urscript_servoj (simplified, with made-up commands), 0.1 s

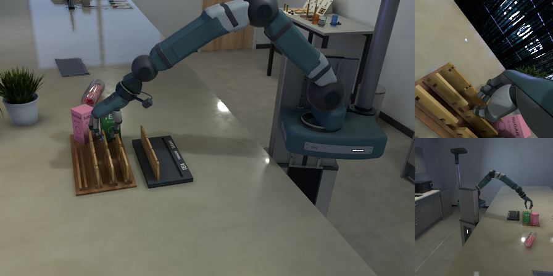R joints 80 38 87 17 -14, 181 -655 1114, -13 -6 -99, 35 -94 1, 18, tips 15 31 125, 24 64 126, 6 63 126. Torso joints 763. Base. Camera 1255 -344 1712, -88 -1 -48, -4 100 5
servoj([1.3982, 0.6576, 1.5186, 0.2961, -0.2383])
rq_move(207)
set_thumb([0.015, 0.031, 0.125])
set_index([0.024, 0.064, 0.126])
set_middle([0.006, 0.063, 0.126])
set_torso([0.763])
set_base([0.000, 0.000, 0.0000])

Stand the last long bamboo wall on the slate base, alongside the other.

servoj([1.3927, 0.7682, 1.3451, 0.3614, -0.2416])
rq_move(208)
set_middle([0.006, 0.064, 0.126])
set_base([0.000, 0.000, -0.0003])
